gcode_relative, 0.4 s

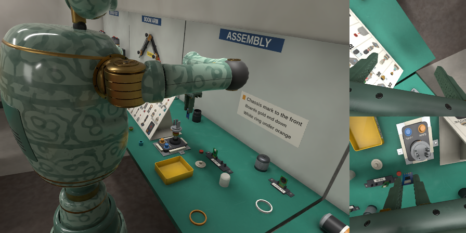R 471 -102 220, 0 -1 -100, 26 97 -1, 21. L 401 400 180, 0 1 -100, -42 91 1, 110. Base. Camera -241 -685 623, 66 61 -44, 71 -70 8

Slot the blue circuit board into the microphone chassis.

T1 G91 G1 X-8.6 Y41.9 Z-11.1 A0.0 B0.0 C0.0 S16.6
